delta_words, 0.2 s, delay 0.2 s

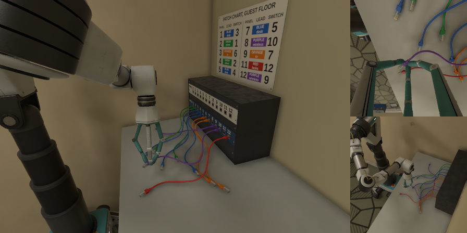R -109 378 480, -2 98 -19, 93 -6 -38, 7, tips 0 -21 199, 4 1 200, -5 1 200. Base. Camera 1262, -3 40 92, 100 6 0

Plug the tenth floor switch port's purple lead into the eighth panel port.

R right 26 up 19 away 27 tipnear 4 ccw 20 tipleft 1 open 6t500509498i485493494m515493494 B500500500
